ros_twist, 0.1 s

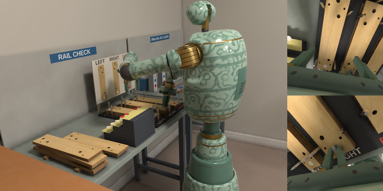R 337 -49 63, 15 28 -95, -43 -85 -31, 12. L 500 79 182, 0 0 -100, 0 -100 0, 110. Base. Camera -444 1351 623, 54 -79 -29, -84 -54 -6

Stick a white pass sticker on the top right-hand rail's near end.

right_twist: {linear: {x: 0.002, y: -0.008, z: -0.020}, angular: {x: -0.58, y: 0.31, z: 0.00}}
right_gripper: {position: 0.012}
left_twist: {linear: {x: 0.000, y: 0.000, z: 0.000}, angular: {x: 0.00, y: 0.00, z: 0.00}}
left_gripper: {position: 0.110}
cmd_vel: {linear: {x: 0.000, y: 0.000}, angular: {z: 0.00}}
